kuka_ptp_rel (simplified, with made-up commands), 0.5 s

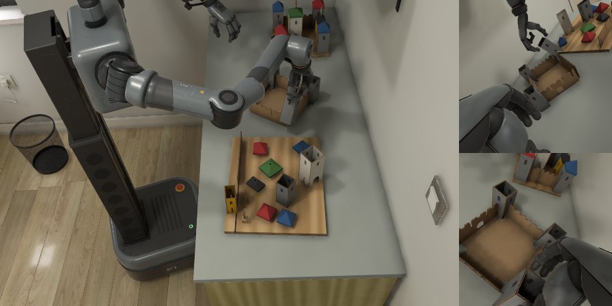R joints 64 48 -63 84 79 -73 6, 630 -148 156, -31 -23 -92, 68 62 -39, 57, tips 17 11 124, 27 84 125, 6 84 125, -13 40 67. L joints 37 96 -51 132 86 -36 1, 488 231 192, 1 0 -100, -67 74 0, 45, tips 17 -16 123, 26 -78 124, 6 -78 124, -15 -78 121. Torso joints 701. Base. Camera 155 -1202 1232, 13 63 -77, 95 -29 -8

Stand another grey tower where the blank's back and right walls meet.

R: PTP_REL {A1 -1.47, A2 0.06, A3 -0.29, A4 0.31, A5 -0.34, A6 1.16, A7 -1.34}
R: GRIP(46.8)
R: SET_thumb({thumb_x 0.0, thumb_y 8.8, thumb_z 0.0})
R: SET_index({index_x -0.2, index_y -4.8, index_z 0.0})
R: SET_middle({middle_x 0.0, middle_y -5.7, middle_z 0.1})
R: SET_ring({ring_x 0.0, ring_y 0.0, ring_z -1.7})
L: GRIP(45.6)
